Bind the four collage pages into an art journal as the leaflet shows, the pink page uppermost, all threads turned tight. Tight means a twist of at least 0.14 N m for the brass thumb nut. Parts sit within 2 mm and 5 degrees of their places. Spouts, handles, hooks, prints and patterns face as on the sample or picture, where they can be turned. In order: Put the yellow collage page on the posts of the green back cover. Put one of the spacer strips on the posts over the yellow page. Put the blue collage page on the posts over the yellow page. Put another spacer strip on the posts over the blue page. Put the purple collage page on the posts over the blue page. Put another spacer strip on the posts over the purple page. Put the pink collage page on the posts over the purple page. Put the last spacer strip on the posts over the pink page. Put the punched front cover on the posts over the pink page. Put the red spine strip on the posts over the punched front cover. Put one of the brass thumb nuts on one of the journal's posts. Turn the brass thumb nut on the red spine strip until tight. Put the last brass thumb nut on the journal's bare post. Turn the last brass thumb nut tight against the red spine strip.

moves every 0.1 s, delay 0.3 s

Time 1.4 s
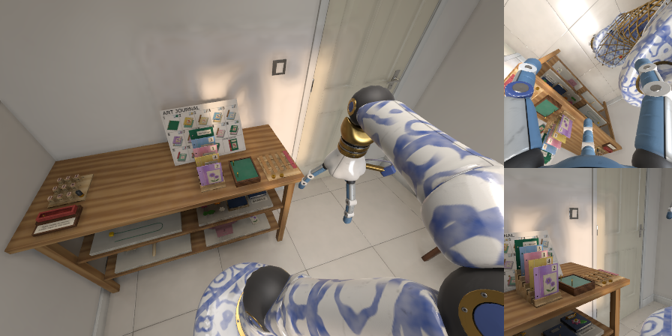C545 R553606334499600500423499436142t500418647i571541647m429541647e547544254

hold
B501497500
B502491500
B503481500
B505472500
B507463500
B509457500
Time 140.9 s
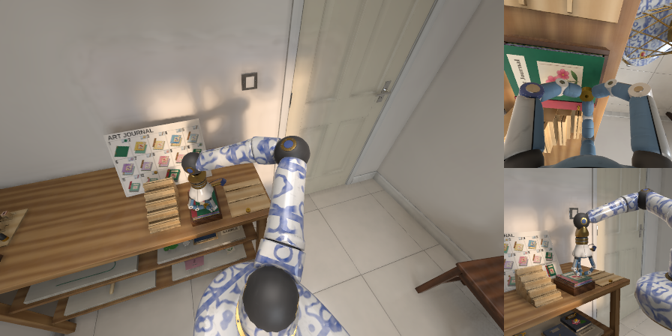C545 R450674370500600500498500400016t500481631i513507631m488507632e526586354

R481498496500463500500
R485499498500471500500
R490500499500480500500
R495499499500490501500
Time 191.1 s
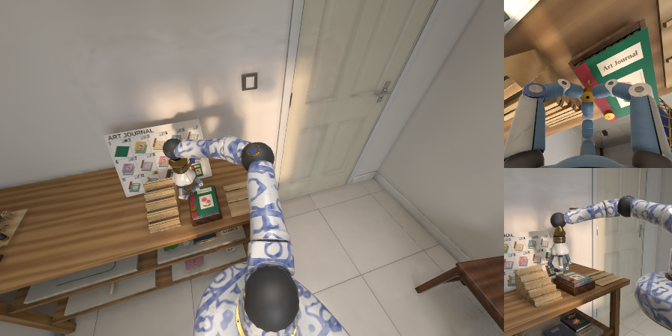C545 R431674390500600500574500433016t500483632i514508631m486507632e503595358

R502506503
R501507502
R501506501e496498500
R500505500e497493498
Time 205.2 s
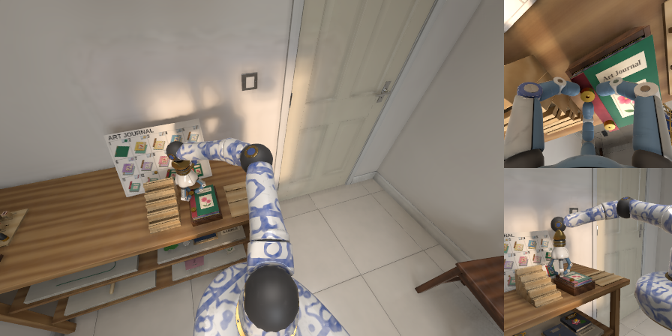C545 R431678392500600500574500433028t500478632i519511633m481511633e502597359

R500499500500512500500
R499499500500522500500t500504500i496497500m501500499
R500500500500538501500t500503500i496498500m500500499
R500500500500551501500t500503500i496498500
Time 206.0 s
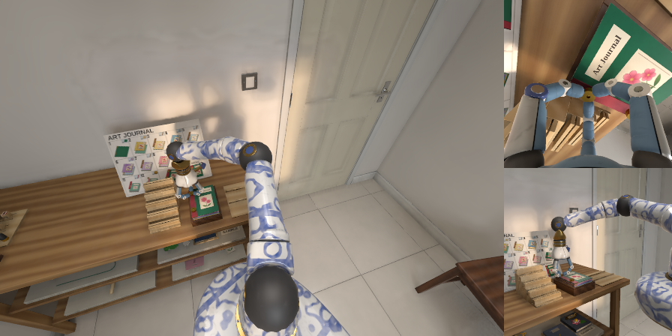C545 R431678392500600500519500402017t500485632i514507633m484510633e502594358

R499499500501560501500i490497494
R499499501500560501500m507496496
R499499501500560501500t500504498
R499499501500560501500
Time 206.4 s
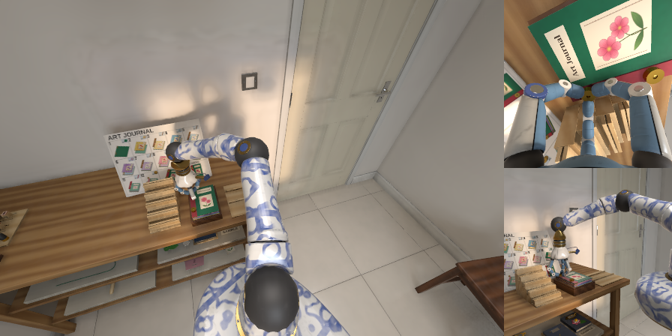C545 R431679392501600501437501422015t500485631i515506632m486508631e499589356

R499499501501560501500e495493497
R499499501500560500500
R500499501500559500500e499500500
R499499501500560501500
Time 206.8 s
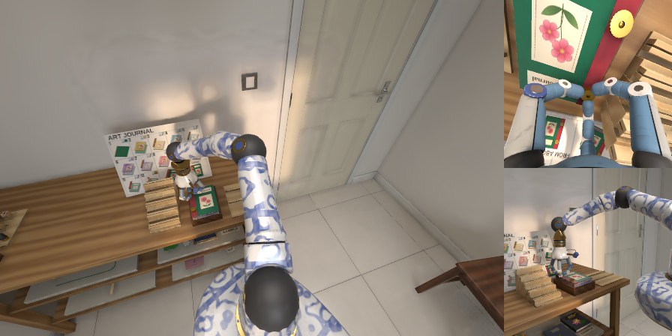C545 R431679392500600500400500499015t500485631i515505632m487508632e497586355

R500499501501560501500e501500500
R500499501501560501500e501500500
R500499501500559501500e501502501
R500499501500560501500e500500500
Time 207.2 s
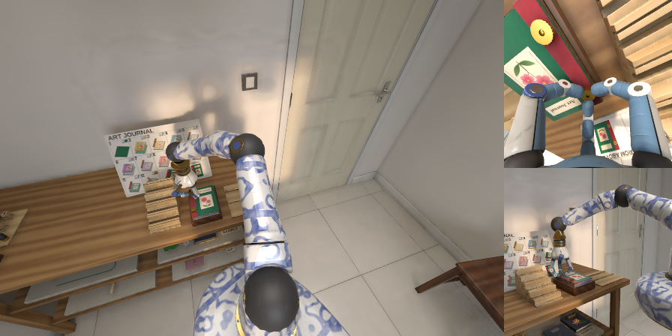C545 R431679391500600500435500576015t500484631i515505632m487508632e496585354

R500499501500559501500e500500500
R500499501501561501500e501501501
R500499501501560501500
R500499501500560501500e500500500
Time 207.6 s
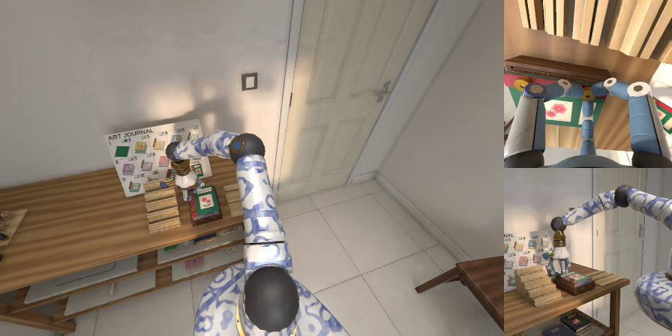C545 R431679391500600500516500599015t500484632i514505632m486508632e496584354

R500499500500559501500e500500500
R501499500500556500500
R500499500500536500500m509497494
hold
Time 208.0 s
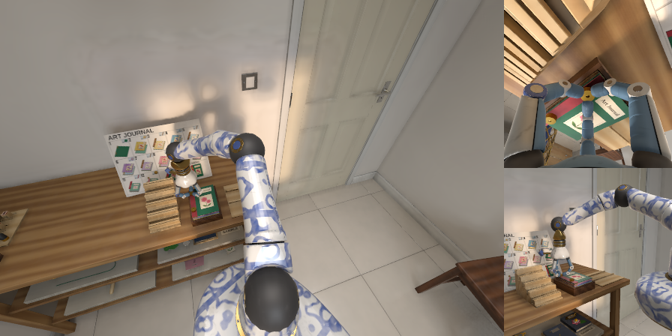C545 R431678392500600500586500551015t500485632i514506632m486508632e496584354

Rt500503498i493498495m507497496
Rt500502499i494498496m506498497
hold
hold
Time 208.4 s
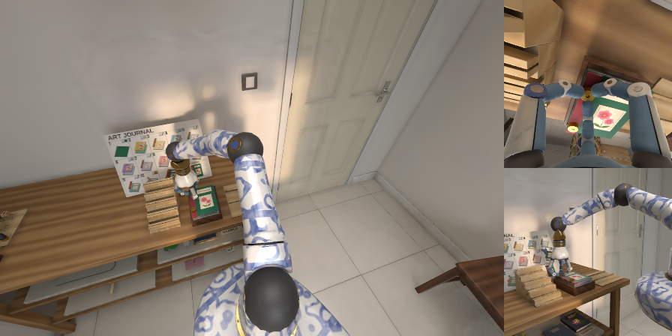C545 R431679392500600500599500511015t500485631i514506632m486508632e495583353

Rm506498496
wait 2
R500499500500497500500t500501499i497499498m503499498
R500499500500491500500t500500499i499500500m500500501
R501499500500483500500t500499500i501500500m499500500
R501499500500474500500t500498500i502501500m499501500
R500500500500460499500t500498500m499502499
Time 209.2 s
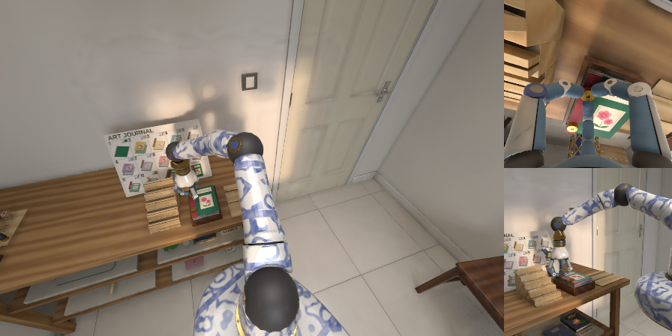C545 R431678392500600500599500514016t500485632i514506632m485509632e495583353

R500500500500448499500t500497500i503502500m498502500
R500500500500443499500t500496500i504502500m496503500
R500500500499442500500i503503500m498501500
R500500499499441499500
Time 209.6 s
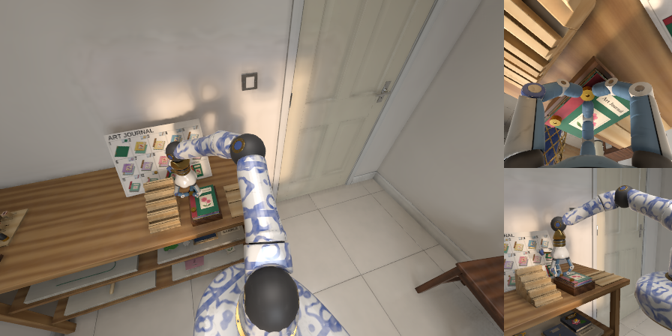C545 R431678392501600500581499558020t500482632i516507632m484510632e496585355

R500500500500441499500t500499501i501502500
R500500500500441500500
R500500500499441500500i500501500
R501500500499441499500
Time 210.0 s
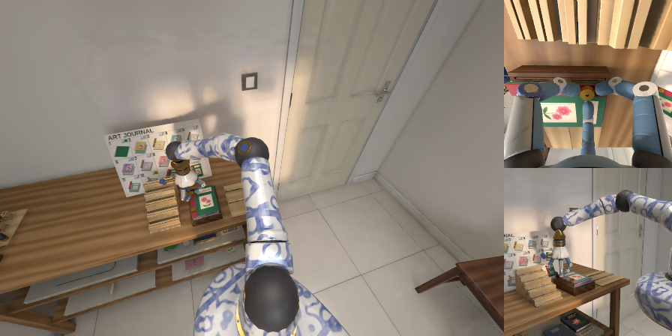C545 R431678392501600500510500599027t500479632i519510632m481511632e499589356

R500500500500441499500e502504501
R500500500500441499500e500500500
R500500500500441499500
R500500500500442499500e499500500
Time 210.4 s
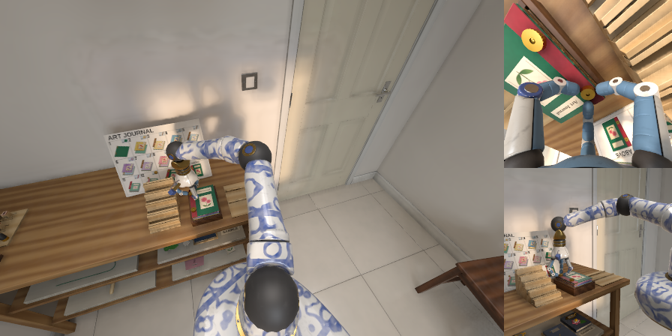C545 R431678392500600500431500572028t500478633i519511632m481511632e501594358

R500500500500442500500
R499499499499441499500e500502500
R500500500499441499500e498498499
R500500500500441499500
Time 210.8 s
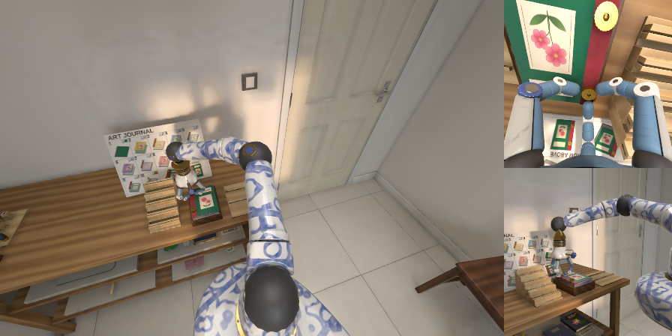C545 R431678392500600501400500495028t500478633i519511632m481511632e502594358

R500500500500441500500e501500500
R500500500500441500500e499496499
R500500500500441499500
R500499500500441499500e500500500
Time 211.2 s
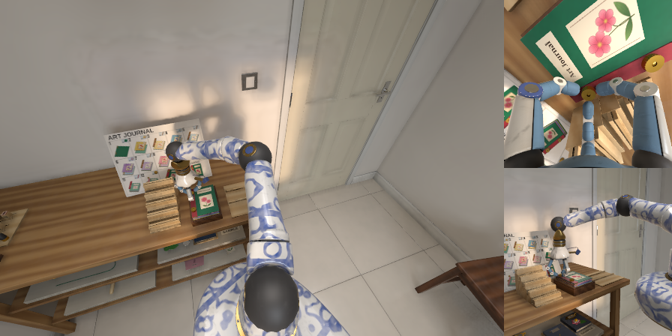C545 R431678392500600500439501421028t500478633i519511632m481511632e501594358

R500499500500441499500e500500500
R500499500500441499500
R500500500499444500500
R501500500499466500500
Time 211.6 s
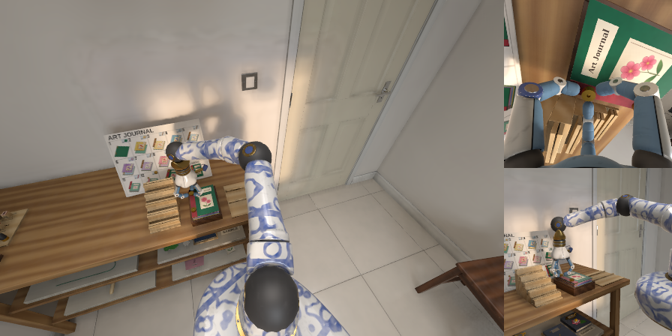C545 R431678392500600500520500402028t500478633i519511632m481511632e501594358

R500500500500487500500
hold
hold
hold
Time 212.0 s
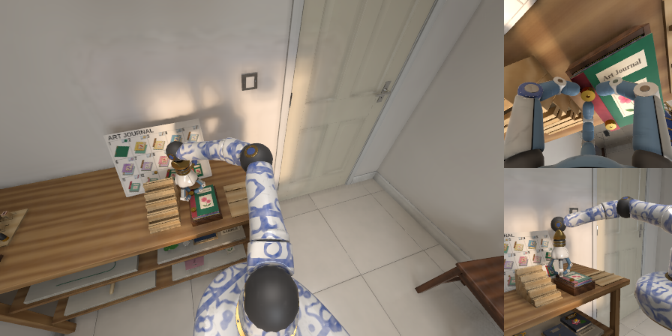C545 R431678392500600500574500433028t500478633i519511632m481511632e502596358

hold
R500500500500503500500t500505500i496498500m504497500
R501500500500506500500
R501500500500512500500t500505500i496498500m504497500
R500500500500522500500t500504500i496498500m504498500
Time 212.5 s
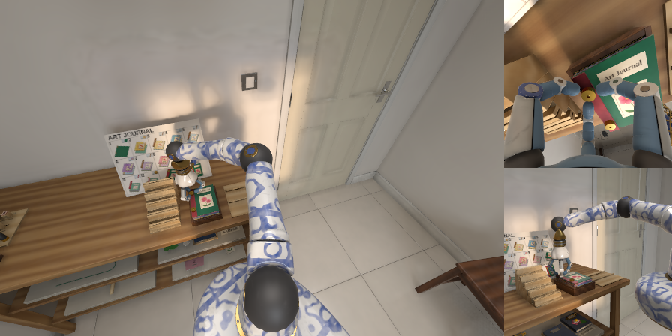C545 R431678392500600500575500434028t500478633i519511632m481511632e502596359

R500500500500538500500t500504500i496498500m500500499
R500500500501551501500t500500499i498499499m502498498e496489497
R500500500501558501500t500502497i495497496m505495496
R500500500500560501500t500504496i492496494m509493494
